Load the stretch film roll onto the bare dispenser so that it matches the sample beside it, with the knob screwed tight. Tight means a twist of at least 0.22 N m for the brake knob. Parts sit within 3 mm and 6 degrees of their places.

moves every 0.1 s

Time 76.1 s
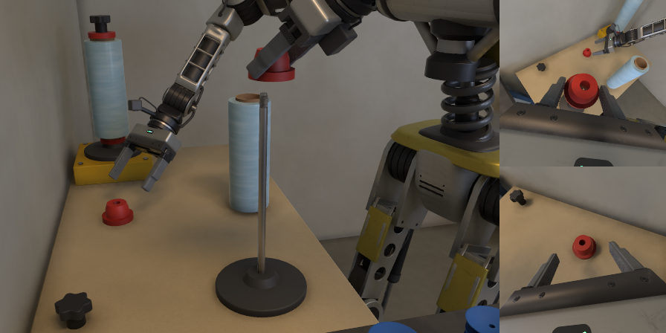C521 R438598482456567441420500560094e499510551 L508526414438567542556500583063e599492348

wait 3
L498504502
L496509504
L495511504
L495510503
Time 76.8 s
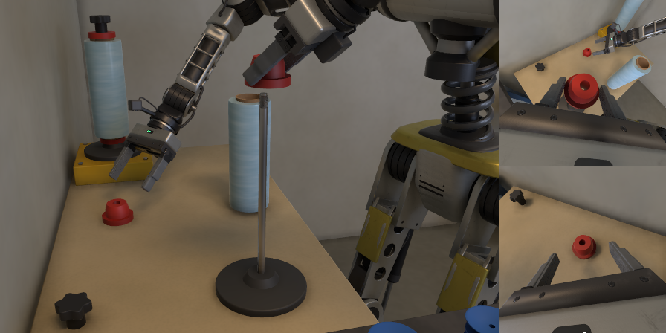C521 R438598482456567441420500560094e499510551 L507529416438567542556500583063e597493348

L497507502
L499505501
L500504500
L500504500
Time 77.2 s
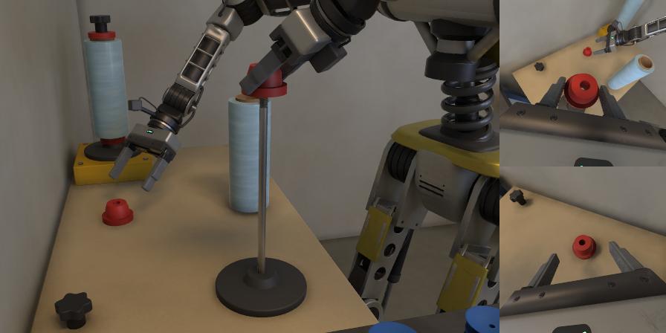C521 R438598482456567441420500560094e499510551 L506532416438567542556500583063e596494348

L500504499
L500503499
L500502500
Le500497500
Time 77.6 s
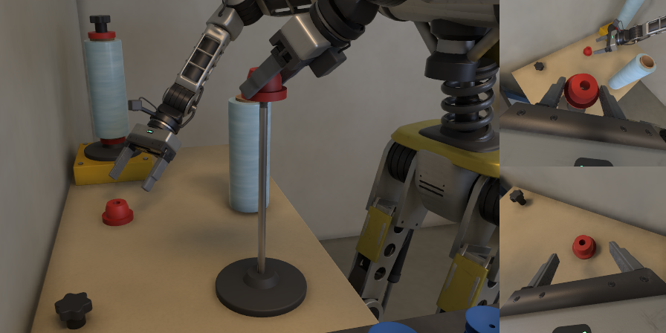C521 R438598482456567441420500560094e499510551 L506533416438567542556500583063e596495348

hold
hold
L500506500
L500514500
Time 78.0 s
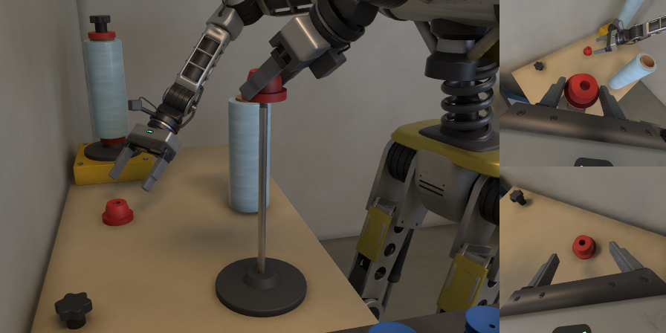C521 R438598482456567441420500560094e499510550 L506534416438567542556500583063e596494348

L500527500
L500538500
L500544500
L500546499
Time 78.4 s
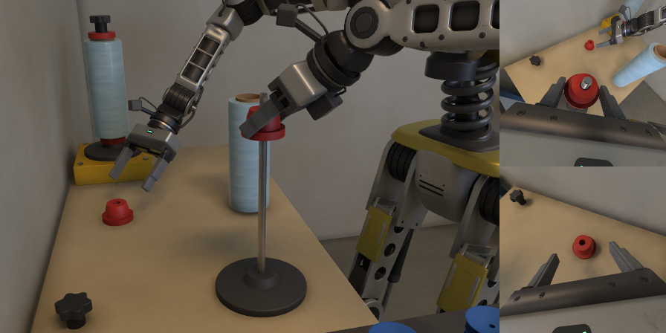C521 R438598482456567441420500560094e499510551 L506549416439567542556500583063e595502349

L500547499
L501547500
L501547500e496522505
L500547500e492516506
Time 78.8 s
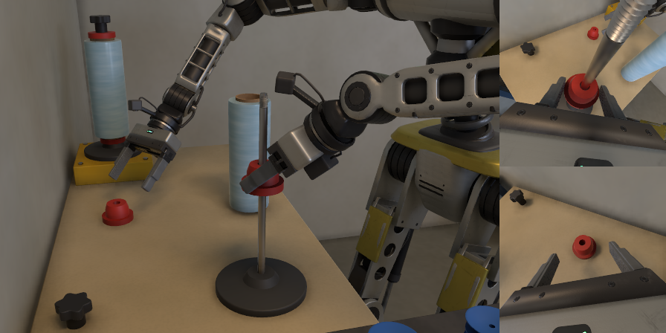C521 R438598482456567441420500560094e499510551 L506571416439567542556500583063e594513350

L500546500e489512507
L500546500e491518508
L500547500
L500546500
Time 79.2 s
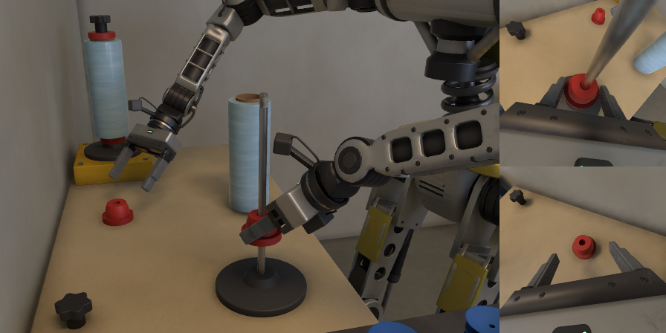C521 R438598482456567441420500560094e499510551 L506591416439567542556500583063e590521354

L501538500
L501529500
L500518499
L500509499
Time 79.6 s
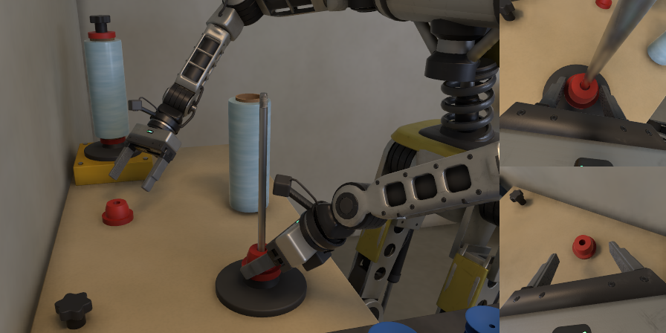C521 R438598482456567441420500560094e499510551 L506605416438567542556500583063e589530358

hold
L500501500500500500531
hold
hold
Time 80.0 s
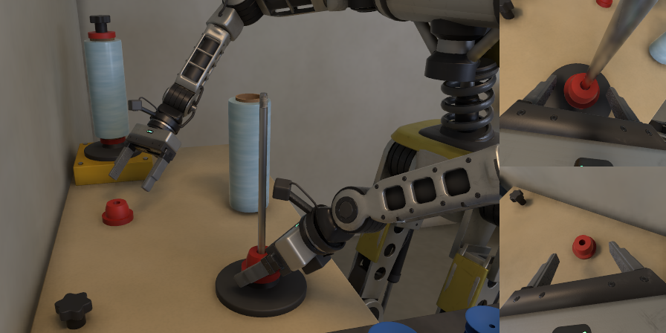C521 R438598482456567441420500560094e499510551 L506606416438567542556500583094e589530358

L500500500
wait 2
L505495496
L512490492
L522483487
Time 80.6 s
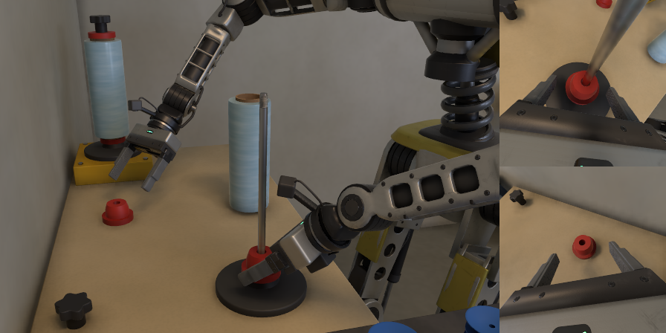C521 R438598482456567441420500560094e499510551 L508603415438567542556500583094e592529356

L530478487500501500500
L532477500501504502500
L532479517503508503500
L529481532504511504500
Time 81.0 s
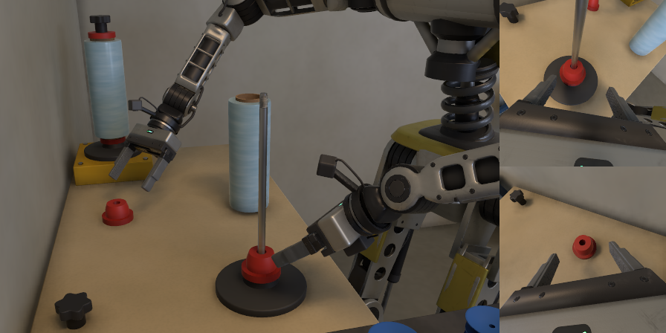C521 R438598482456567441420500560094e499510551 L522594415439565546561500579094e604523350

L525483542504512505516
L518485546506512506500
L508485547508512507500
L496485547509512508500
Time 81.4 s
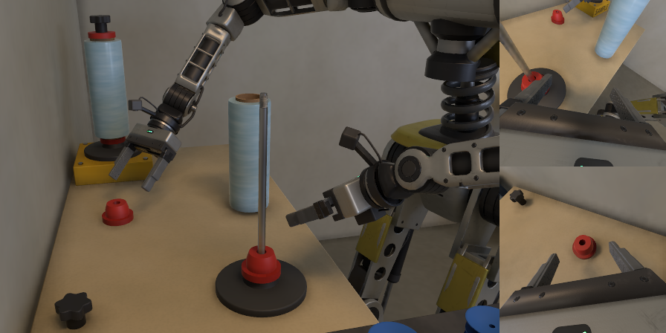C521 R438598482456567441420500560094e499510551 L530587434444554562574500567110e604526351

L486486547510512508500
L478486547511512508500
L474485546512511508500
L473486545513511508500
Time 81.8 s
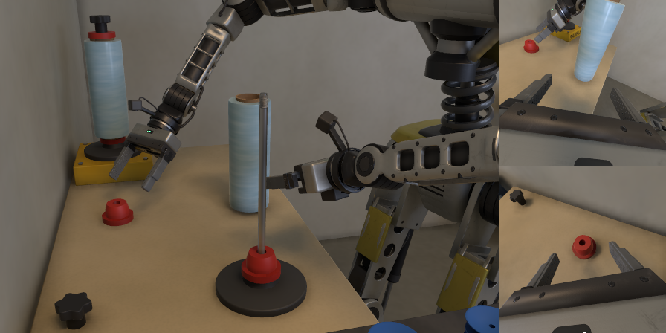C521 R438598482456567441420500560094e499510551 L521580455451536579585500553110e587529359

L474487543513510507500
L478488537511509506500
L483490529508507504500
L489494519505504503500
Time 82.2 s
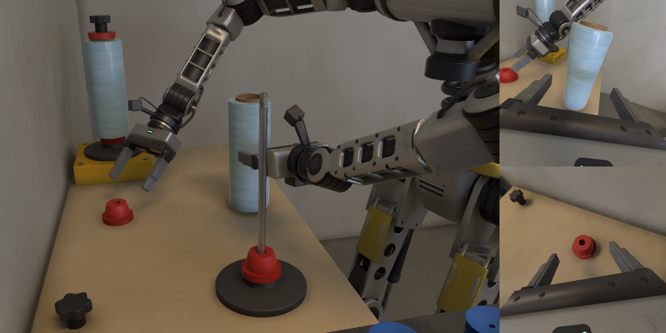C521 R438598482456567441420500560094e499510551 L511575471460518590592500540110e570530371

L494496511504502502500
L497498505
hold
hold
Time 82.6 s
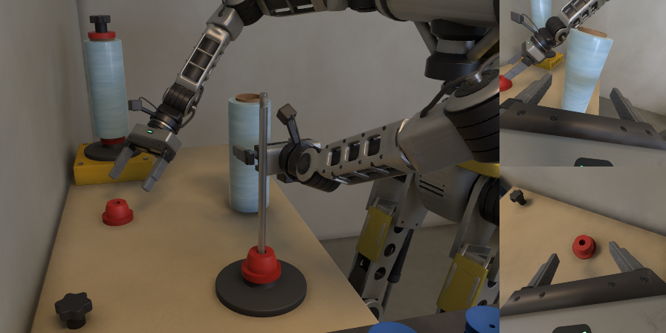C521 R438598482456567441420500560094e499510551 L510574474462514591592500539110e568531374

hold
hold
L497502506
L494504514
L491505521
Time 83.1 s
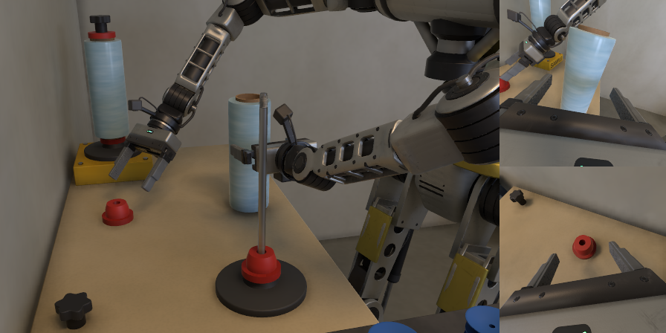C521 R438598482456567441420500560094e499510551 L508575478462514591592500539110e567532377

L489506525
L489505527
L489505525
L491504521
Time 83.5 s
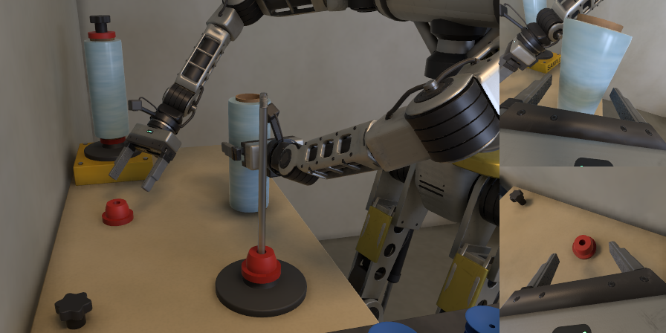C521 R438598482456567441420500560094e499510551 L503578490462514591592500538110e562536387

L493503517
L495502511
L497502506
L499501503
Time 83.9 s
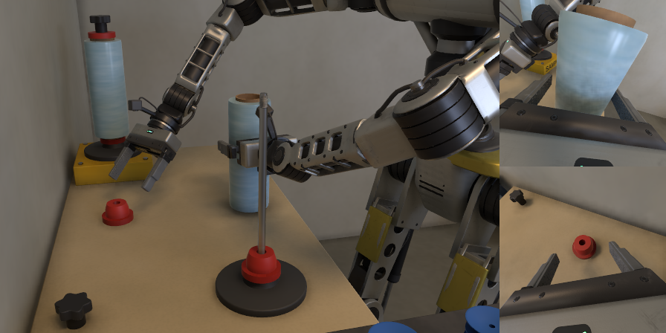C521 R438598482456567441420500560094e499510551 L501579494462514591592500539110e560537393

hold
hold
L500500500500501500463
hold
L500500500500500500500
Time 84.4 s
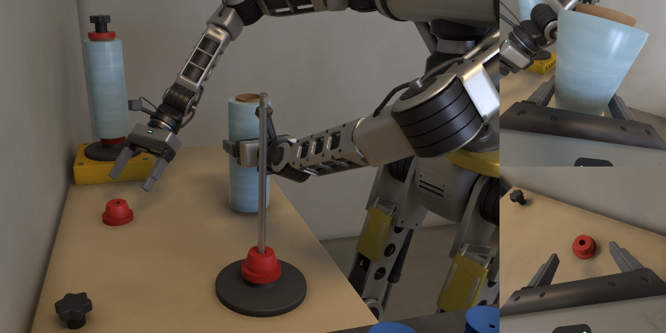C521 R438598482456567441420500560094e499510551 L501579494463514592593500538087e560537393

hold
hold
hold
L500490500
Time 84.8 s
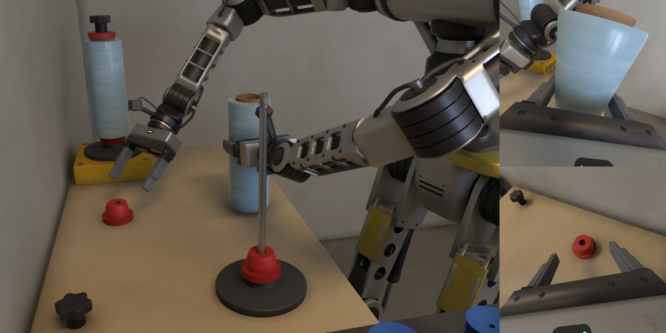C521 R438598482456567441420500560094e499510551 L501579494462514592592500538087e560537393

L499477498500499500500
L496460492501497500500
L494453484501494501500
L490450477501491501500
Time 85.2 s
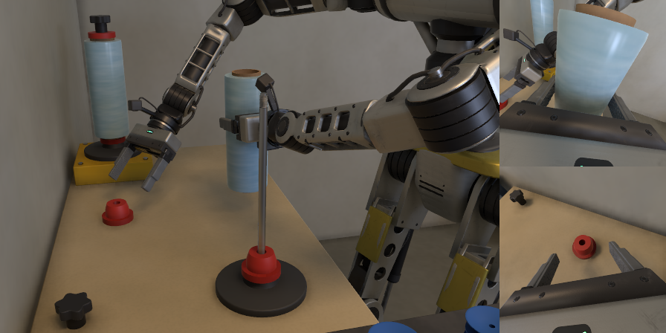C521 R438598482456567441420500560094e499510551 L499563489456515588589500545087e561532385

L489451474501490501500
L489452472501490501500
L490452471502490501500
L492452470502490501500
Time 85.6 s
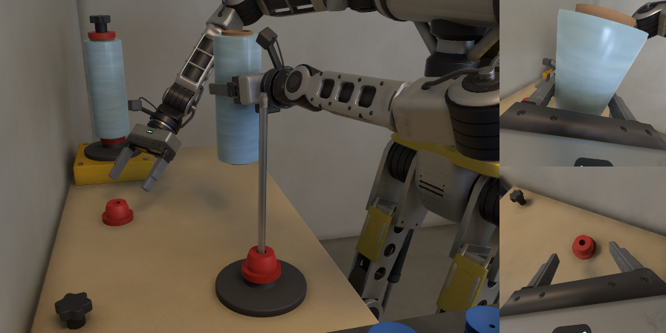C521 R438598482456567441420500560094e499510551 L494542476442515580581500558087e568531375

L494453470501490501500
L497454470501490501500
L500454469501491501500
L504455468501492501500
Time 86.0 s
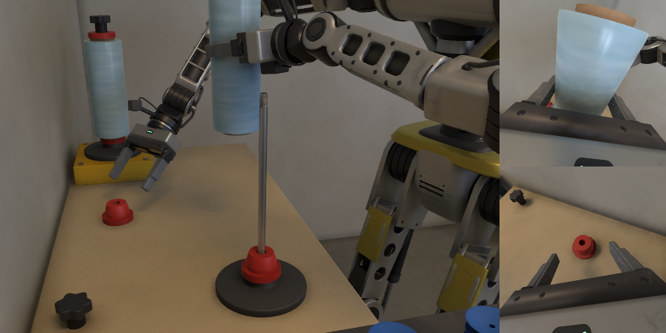C521 R438598482456567441420500560094e499510551 L494523462431515571572500570087e573528367

L507455467501492501500
L509456466501492501500
L511456466501493501500
L511457467501493501500
